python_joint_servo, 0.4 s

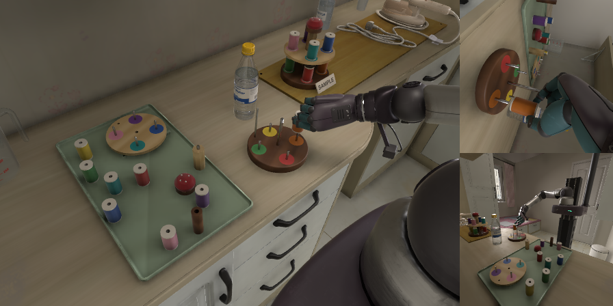R joints 107 90 61 102 -8 32 -173, 453 -273 104, 84 -15 -53, 18 98 1, 11, tips 15 29 124, 15 65 125, 6 45 63, -10 43 56, -22 42 51. Torso joints 754. Base. Camera 80 247 613, 54 -43 -72, -61 -79 2
arm.servo_j([1.866, 1.571, 1.071, 1.774, -0.138, 0.552, -3.024])
arm.gripper.move(0.011)
arm.move_thumb(0.015, 0.029, 0.124)
arm.move_index(0.015, 0.065, 0.125)
arm.move_middle(0.006, 0.045, 0.063)
arm.move_ring(-0.010, 0.043, 0.056)
arm.move_little(-0.022, 0.042, 0.051)
torso.move(0.754)
base.move(0.000, 0.000, 0.000)

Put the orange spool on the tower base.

arm.servo_j([1.857, 1.574, 1.059, 1.764, -0.146, 0.546, -3.026])
arm.gripper.move(0.000)
arm.move_thumb(0.016, 0.045, 0.119)
arm.move_index(0.018, 0.049, 0.120)
